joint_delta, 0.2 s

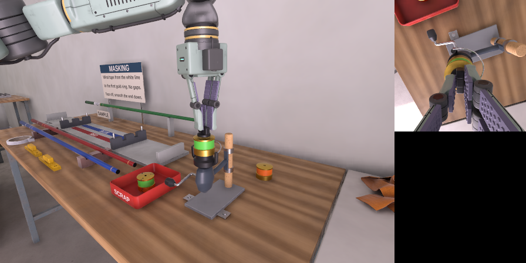R joints -33 111 80 94 69 98 -126, 714 -147 205, 0 0 -100, 89 -45 0, 10. Torso joints 618. Camera 345 -373 309, 80 53 -28, 54 -84 -3

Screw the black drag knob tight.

R505474477500523524771498
